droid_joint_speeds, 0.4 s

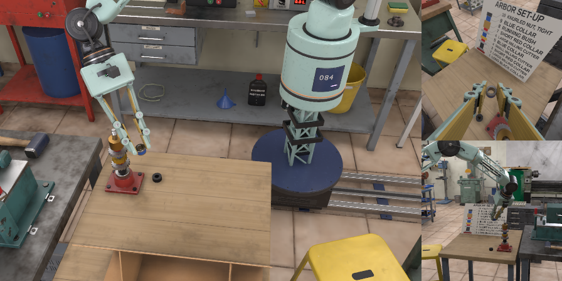R joints 66 55 70 -140 -66 -104, 601 -785 242, 52 29 -81, 33 -94 -13, 26. Torso joints 179. Base. Camera 1429 -724 994, -73 13 -68, 17 99 0

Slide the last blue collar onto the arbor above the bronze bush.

[0.15, 0.17, -0.50, -0.06, -0.58, -0.50, 1.00, 0.000, 0.000, 0.000, 0.000]
